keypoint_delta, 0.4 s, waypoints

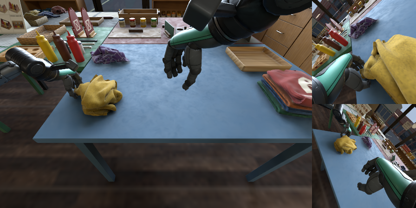R 55 183 267, -4 100 6, -57 -7 82, 36, tips 15 21 124, 21 73 125, 4 72 126, -12 73 121, -28 74 109. L -337 363 435, 0 100 3, 8 3 -100, 45, tips 15 -17 124, 21 -78 125, 4 -78 125, -13 -78 122, -28 -80 109. Base. Head 0 30. Camera 378, 0 71 70, 100 0 0

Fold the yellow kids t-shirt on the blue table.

R500500500497500504502501497t500500500i500500500l500500500 L500502500498499527502500472t502477496i500511499m500505499r500505500l500506500 B500500500 E499500
